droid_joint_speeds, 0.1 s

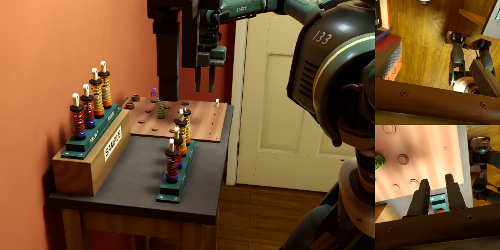R joints 105 69 -105 120 -86 86 -40, 382 -293 125, 0 -1 -100, -100 -1 0, 26. L joints 1 121 31 104 130 -108 29, 316 366 388, 0 0 -100, 0 -100 0, 110. Torso joints 405. Base. Camera 218 835 547, 17 -89 -43, -98 -19 1

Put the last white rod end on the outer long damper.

[-0.17, 0.59, -0.03, -0.16, -0.21, -0.08, -0.76, 0.77, -0.01, 0.00, 0.00, -0.01, 0.00, 0.00, -0.01, 0.00, 0.000, 0.000, 0.000, 0.00]
